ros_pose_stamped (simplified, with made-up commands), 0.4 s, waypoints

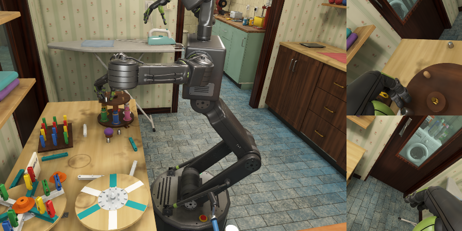R 287 -400 1207, 0 0 -100, 100 0 0, 96, tips 15 -12 123, 21 106 124, 4 106 125, -13 107 122, -28 104 102. L 459 86 923, 0 1 -100, -96 29 0, 29, tips 14 -25 124, 24 -69 125, 6 -69 125, -10 -41 61, -21 -40 56. Base. Camera 106 1141 1437, 2 -87 -49, -100 -6 5
right_pose: {position: {x: 0.2869, y: -0.4004, z: 1.2074}, orientation: {x: -0.707, y: -0.707, z: 0.000, w: 0.001}}
right_gripper: {position: 0.0960}
right_thumb: {thumb_x: 0.0149, thumb_y: -0.0121, thumb_z: 0.1231}
right_index: {index_x: 0.0211, index_y: 0.1057, index_z: 0.1242}
right_middle: {middle_x: 0.0039, middle_y: 0.1063, middle_z: 0.1253}
right_ring: {ring_x: -0.0125, ring_y: 0.1067, ring_z: 0.1216}
right_little: {little_x: -0.0282, little_y: 0.1044, little_z: 0.1022}
left_pose: {position: {x: 0.4586, y: 0.0859, z: 0.9232}, orientation: {x: -0.595, y: 0.804, z: 0.003, w: 0.002}}
left_gripper: {position: 0.0292}
left_thumb: {thumb_x: 0.0144, thumb_y: -0.0248, thumb_z: 0.1241}
left_index: {index_x: 0.0242, index_y: -0.0687, index_z: 0.1252}
left_middle: {middle_x: 0.0060, middle_y: -0.0694, middle_z: 0.1253}
left_ring: {ring_x: -0.0099, ring_y: -0.0410, ring_z: 0.0614}
left_little: {little_x: -0.0214, little_y: -0.0399, little_z: 0.0555}
base: {forward: 0.0000, left: 0.0000, turn_left: 0.000}

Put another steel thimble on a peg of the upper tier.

right_pose: {position: {x: 0.2870, y: -0.4002, z: 1.2074}, orientation: {x: -0.707, y: -0.707, z: 0.000, w: 0.000}}
left_pose: {position: {x: 0.4562, y: 0.0939, z: 0.9436}, orientation: {x: -0.595, y: 0.804, z: 0.003, w: 0.001}}
left_gripper: {position: 0.0296}
left_thumb: {thumb_x: 0.0146, thumb_y: -0.0241, thumb_z: 0.1241}
left_index: {index_x: 0.0242, index_y: -0.0691, index_z: 0.1252}
left_middle: {middle_x: 0.0060, middle_y: -0.0691, middle_z: 0.1253}
left_ring: {ring_x: -0.0099, ring_y: -0.0417, ring_z: 0.0642}
left_little: {little_x: -0.0213, little_y: -0.0398, little_z: 0.0583}
base: {forward: -0.0001, left: 0.0000, turn_left: 0.000}
